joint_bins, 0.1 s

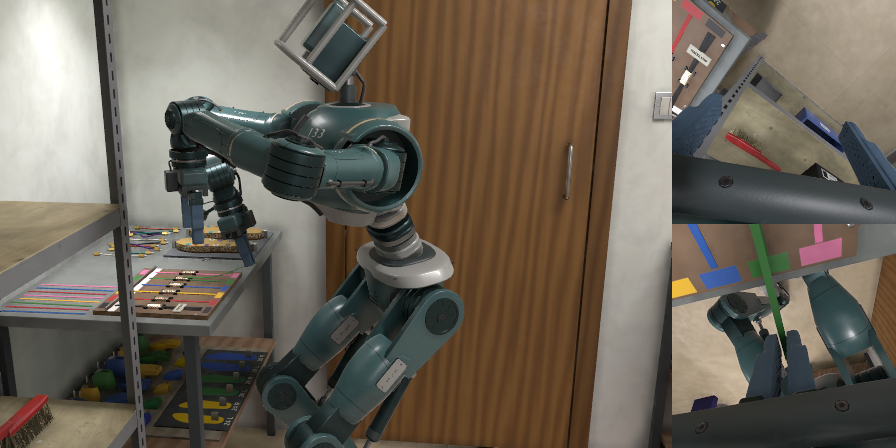R joints 102 42 -120 136 -82 60 -68, 236 -116 67, -27 14 -95, -45 -89 -1, 7. L joints 101 44 -84 113 -77 100 -110, 401 162 231, 0 0 -100, 0 100 0, 110. Torso joints 266. Base. Camera 582 1465 582, -33 -91 -26, -94 34 0

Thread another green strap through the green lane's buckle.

126 125 128 130 124 126 134 17 128 128 128 128 128 128 128 255 128 128 128 128
